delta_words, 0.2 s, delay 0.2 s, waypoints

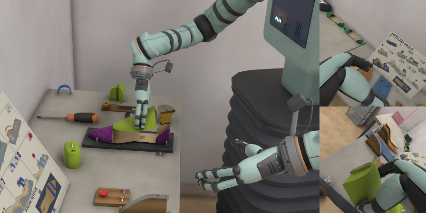R -21 655 1146, -3 100 0, -7 0 -100, 64, tips 13 7 105, 18 84 106, 3 84 105. L 126 456 662, -58 36 73, 67 -31 68, 81, tips 13 10 103, 18 -89 104, 3 -89 105. Base. Camera 769, 2 47 88, 100 -5 0

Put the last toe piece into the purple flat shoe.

R right 4 down 2 away 44 ccw 2 tipright 3 close 14t503538490i499476501m501485499 L near 1 B500500500
